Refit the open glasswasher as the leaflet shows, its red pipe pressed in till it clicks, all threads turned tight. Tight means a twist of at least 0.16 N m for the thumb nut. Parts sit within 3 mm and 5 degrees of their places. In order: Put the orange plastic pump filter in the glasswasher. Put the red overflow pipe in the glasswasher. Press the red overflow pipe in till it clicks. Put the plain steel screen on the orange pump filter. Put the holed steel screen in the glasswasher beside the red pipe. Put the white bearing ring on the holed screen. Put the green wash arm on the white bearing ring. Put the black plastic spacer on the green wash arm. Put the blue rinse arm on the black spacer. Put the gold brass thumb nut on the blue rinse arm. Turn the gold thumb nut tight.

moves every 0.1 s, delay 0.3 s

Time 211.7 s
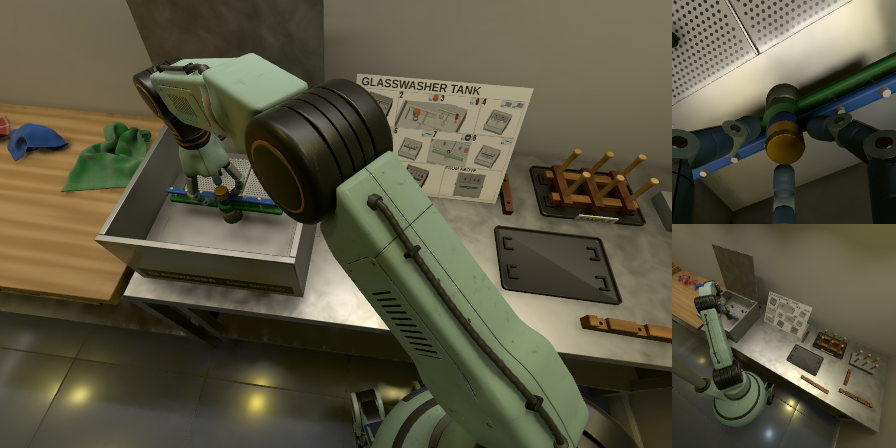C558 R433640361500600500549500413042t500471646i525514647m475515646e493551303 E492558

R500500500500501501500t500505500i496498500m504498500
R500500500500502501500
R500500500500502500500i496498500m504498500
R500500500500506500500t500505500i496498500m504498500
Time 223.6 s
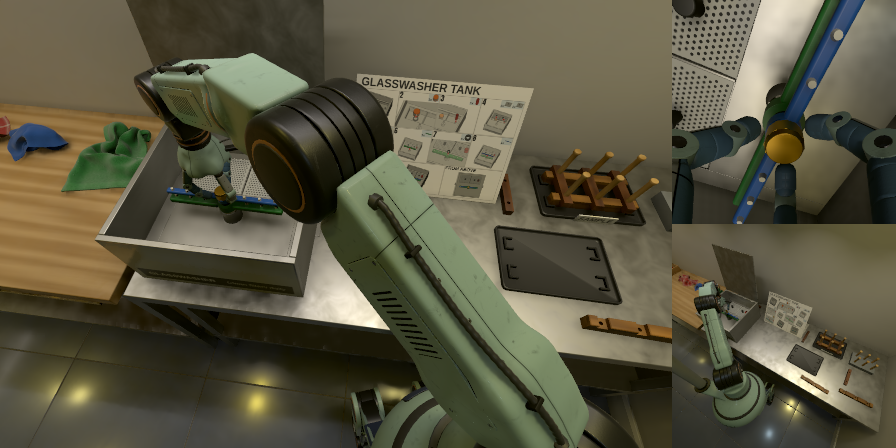C558 R433641360500600500476500403044t500469646i527514646m475515646e493551303 E492558

R505460494t500492500i508505500
R512458488502500503500
R520462480505500509500
R527467473506499513500
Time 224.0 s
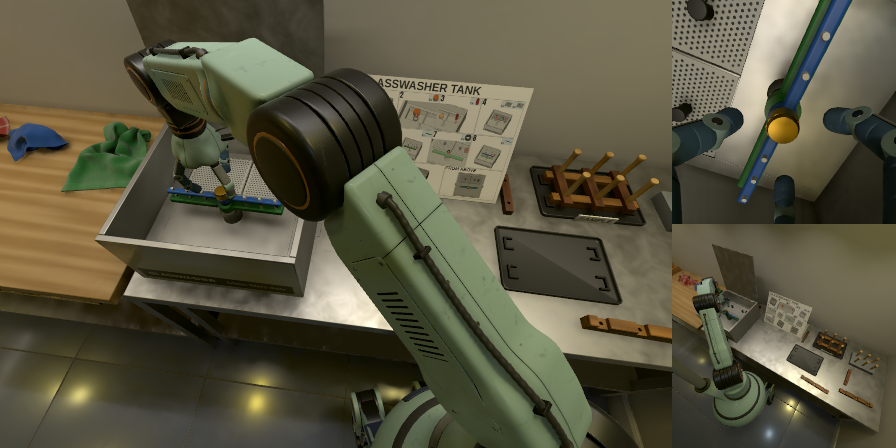C558 R434629359500600501475501403073t500455646i539522646m462523646e496545300 E492558

R530473470507499514500
R525481475506499511500
R518487482504500508500
R510493490502500505500
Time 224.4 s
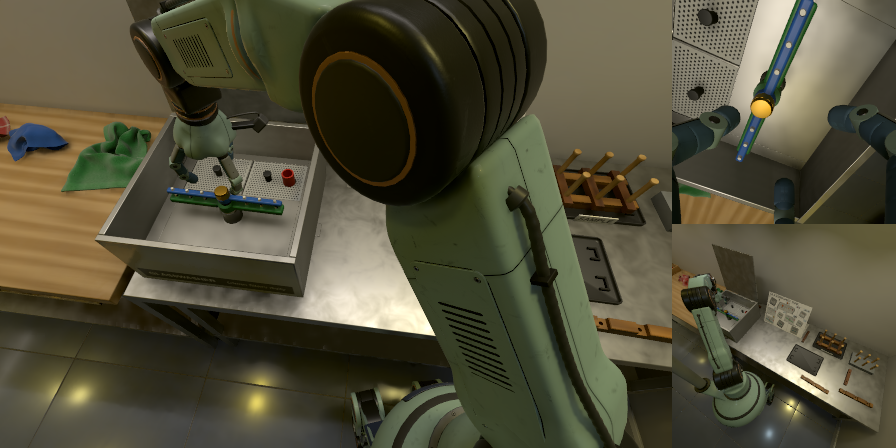C558 R443614349483598510476505403075t500454647i540523647m461523646e514521287 E492558

R504498496
hold
hold
hold
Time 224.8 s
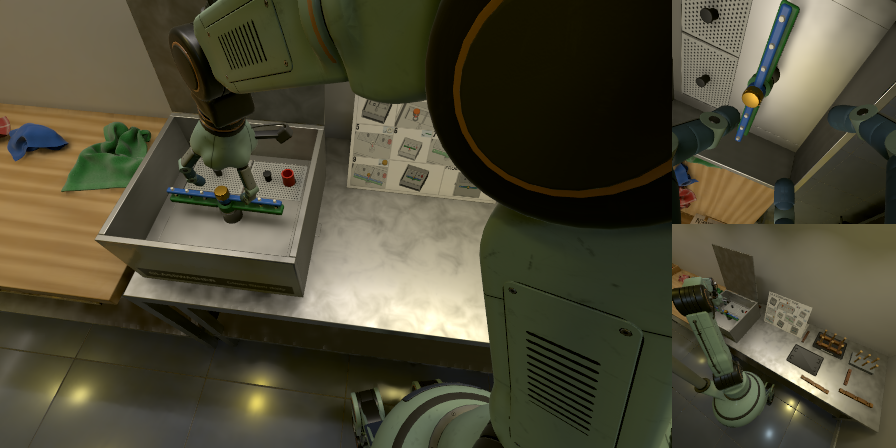C558 R448610344474596514476508403075t500454647i540523647m461523646e522514279 E492558

hold
hold
hold
hold
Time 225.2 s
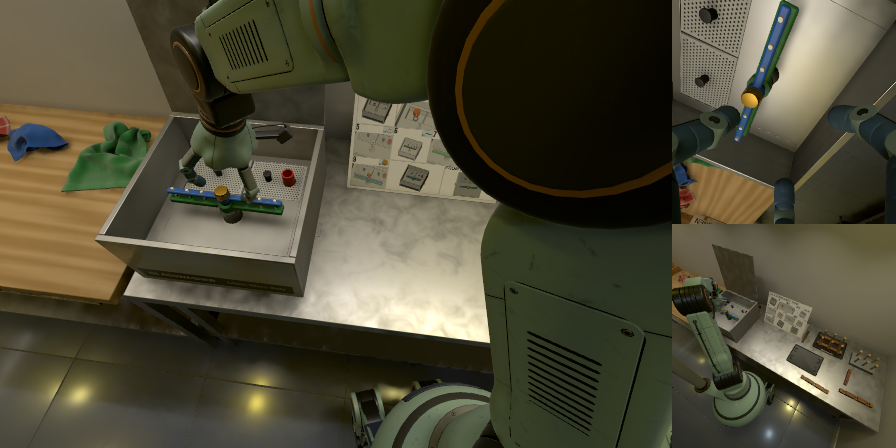C558 R448610344474596514476507403075t500454647i540523647m461523646e522514280 E492558

hold
hold
hold
hold
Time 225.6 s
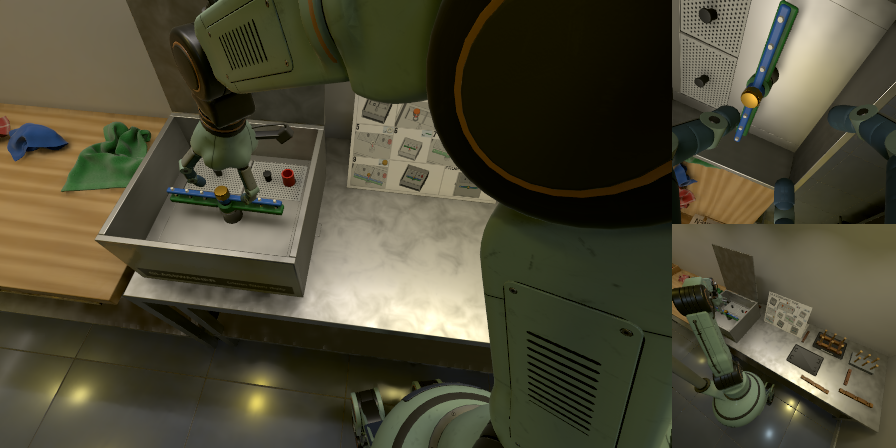C558 R448610344475596514476507403075t500454647i540523647m461523646e522514280 E492558

hold
hold
hold
hold
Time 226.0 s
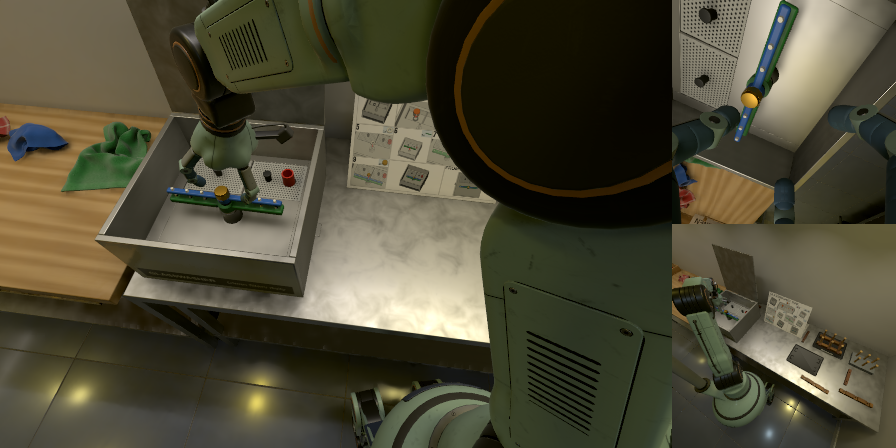C558 R448610344475596514476507403075t500454647i540523647m461523646e522514280 E492558

done
